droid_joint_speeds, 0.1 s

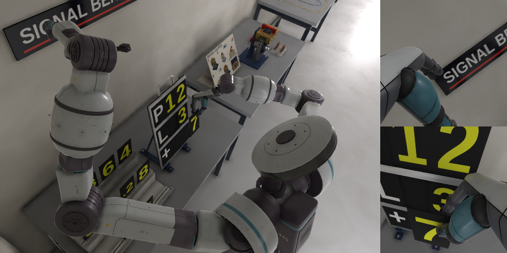R joints 81 68 -65 111 85 -56 39, 658 -256 336, -23 40 -89, 97 18 -17, 0, tips 21 47 153, 30 66 154, 6 67 154. L joints 120 46 -36 94 55 -98 28, 717 338 962, 50 0 -87, -87 0 -50, 119, tips 21 14 152, 30 -130 154, 6 -130 154. Torso joints 509. Camera -5 595 1511, 40 -50 -77, -68 -73 11

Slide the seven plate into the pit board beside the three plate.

[0.00, -0.04, 0.10, -0.53, 0.30, -0.11, -0.53, 1.00, 0.000, 0.000, 0.000, 0.000, 0.000, 0.000, 0.000, 0.000, 0.000, -0.01, 0.00, 0.00, 0.00, 0.00, 0.00, 0.00, 0.00, 0.000, 0.000, 0.000, 0.000, 0.000, 0.000, 0.000, 0.000, 0.000, 0.000]
